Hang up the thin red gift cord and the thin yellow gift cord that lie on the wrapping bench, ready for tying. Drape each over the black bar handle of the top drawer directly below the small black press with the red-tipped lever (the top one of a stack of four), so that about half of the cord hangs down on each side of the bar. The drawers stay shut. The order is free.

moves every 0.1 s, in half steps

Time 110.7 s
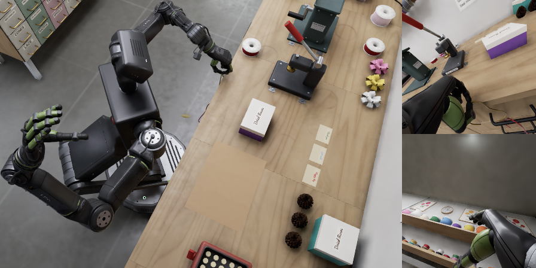C564 R427660330597482518481402504096t515488623i521606624m504606625r487607622l472604602e420758302 L531787463511598484403514518000t518463606i520450607m507455565r490457557l478459552e466770538

hold
hold
L496508505498488499500
L490518507497476498500
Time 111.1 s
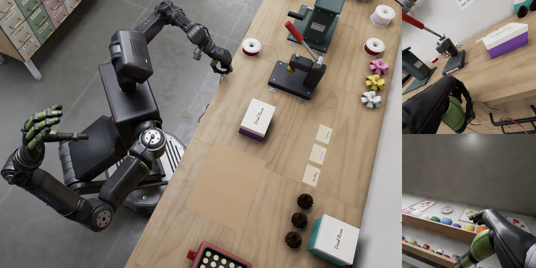C564 R427660330597482518481402504096t515488623i521606624m504606625r487607622l472604602e420758302 L531787463512598484402514517000t518463606i520450607m507455565r490457557l478459552e466770539

L487522508497470498500e497498500
L487522508497470498500
L490522507497470498500
L490524507496470499500
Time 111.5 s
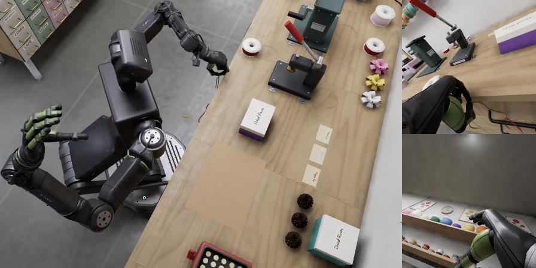C564 R427660330597482518480402504096t515488623i521606624m504606625r487607622l472604602e420758301 L528792465517597485402517495000t518463606i520450607m507455565r490457557l478459552e466771539

R503498502 L489524504497470498500
L490526503495472496500
L493528500494474495500
L493530500494472495500
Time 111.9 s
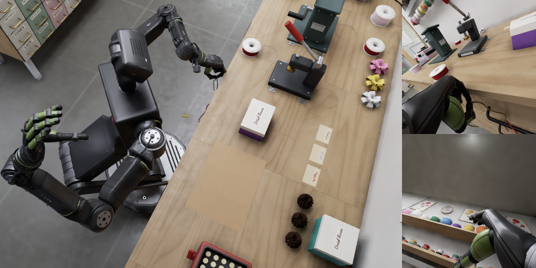C564 R427660330597482518481402504096t515488623i521606624m504606625r487607622l472604602e420758301 L526799465524596486406519470000t518463606i520450607m507455565r490457557l478459552e468775536

L493530500494472495500
L493530500494474495500
L493528500494474495500e521518478
L493530500494474495500e521518478
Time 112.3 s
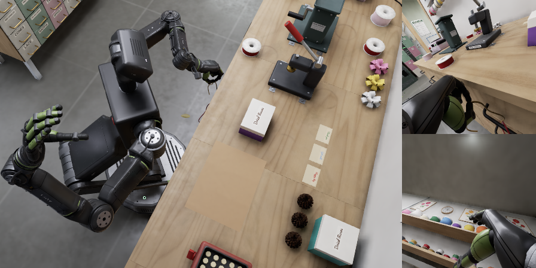C564 R427660330597482518481402504096t515488623i521606624m504606625r487607622l472604602e420758301 L524804465529595486414520453000t518463606i520450607m507455565r490457557l478459552e472780533

L494528498492474497500e521520478
L496524499494476498500e521510478
L499516502497486498500e512500487
hold
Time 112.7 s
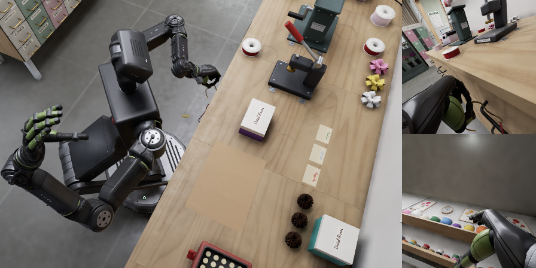C564 R427660330597482518481402504096t515488623i521606624m504606625r487607622l472604602e420758301 L523810465535593488425520437000t518463606i520450607m507455565r490457557l478459552e476783529

hold
hold
hold
L502500501
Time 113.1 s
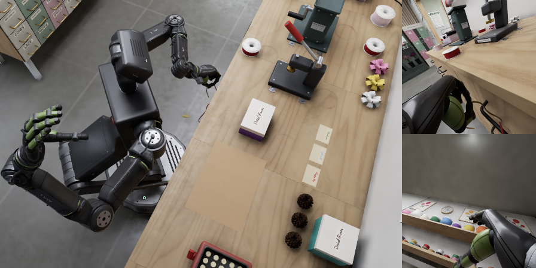C564 R427660330597482518481402504096t515488623i521606624m504606625r487607622l472604602e420758302 L523810465535593488425520437000t518463606i520450607m507455565r490457557l478459552e476782529

hold
hold
hold
hold
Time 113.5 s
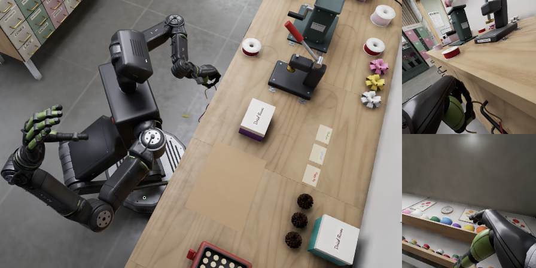C564 R427660330597482518481402504096t515488623i521606624m504606625r487607622l472604602e420758302 L523810465535593488425520437000t518463606i520450607m507455565r490457557l478459552e476782529

L498512499
L498524496
L498530493
L499528494
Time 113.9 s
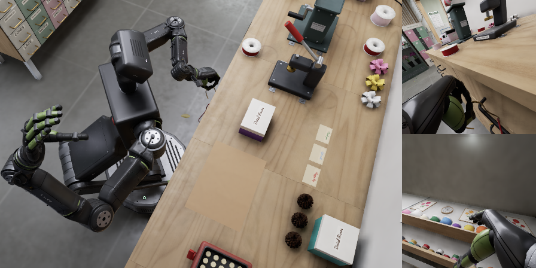C564 R427660330597482518481402504096t515488623i521606624m504606625r487607622l472604602e420758302 L523813464535593488425520437000t518463606i520450607m507455565r490457557l478459552e476785528

L499526494
L499522494
L498520496
L500518497
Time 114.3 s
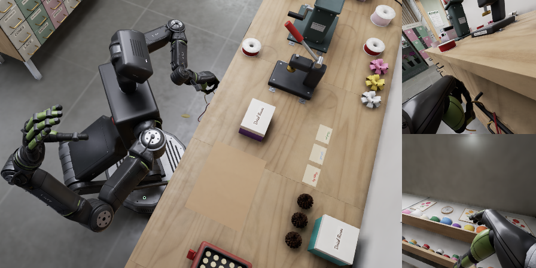C564 R427660330597482518481402504096t515488623i521606624m504606625r487607622l472604602e420758302 L522819462535593488425520437000t518463606i520450607m507455565r490457557l478459552e476789527

L500518497
L500516497
hold
hold
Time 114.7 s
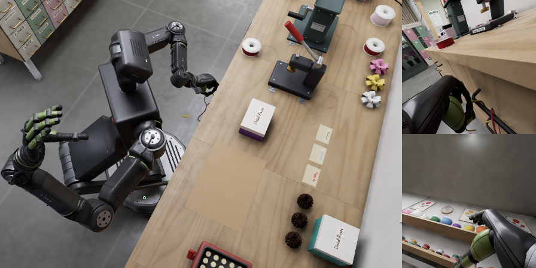C564 R427660330597482518481402504096t515488623i521606624m504606625r487607622l472604602e420758302 L522823461535593488425520437000t518463606i520450607m507455565r490457557l478459552e476791526

L500500503
hold
hold
hold
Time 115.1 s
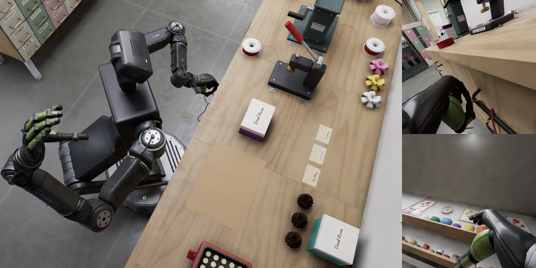C564 R427660330597482518481402504096t515488623i521606624m504606625r487607622l472604602e420758302 L522823461535593488425520437000t518463606i520450607m507455565r490457557l478459552e476791526

L502500501
Lt500497498i500502498r500500501
Lt500501499i499495500m500501504r500501504l501502502
Lt500507501i498487500m499500506l500501503
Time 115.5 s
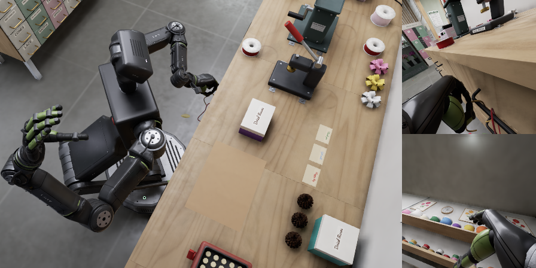C564 R427660330597482518481402504096t515488623i521606624m504606625r487607622l472604602e420758302 L522823461535593488425520437000t518463606i519449607m507456566r490458558l478459553e476791526

Lt500509501i498486501m500501504r500502507l501502506
Lm500500502l500501505
Lm500500502r500502503
Lm500500505r500500502
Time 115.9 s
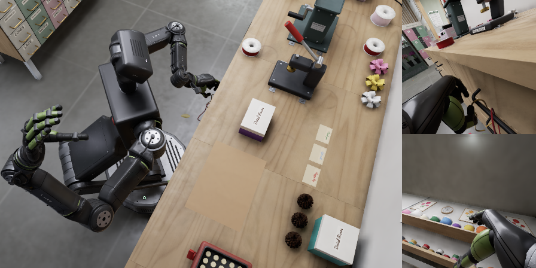C564 R427660330597482518481402504096t515488623i521606624m504606625r487607622l472604602e420758302 L522823461535593488425520437010t518471607i518435608m507456570r490460565l479461558e476791526

Li500499500
Lm500500502
hold
hold
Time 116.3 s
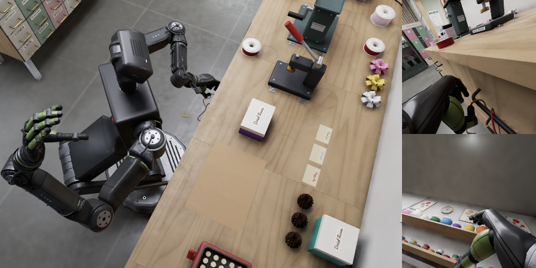C564 R427660330597482518481402504096t515488623i521606624m504606625r487607622l472604602e420758302 L522823461535593488425520437011t518472607i517434608m507456574r490460566l478461559e476791526

hold
hold
hold
hold
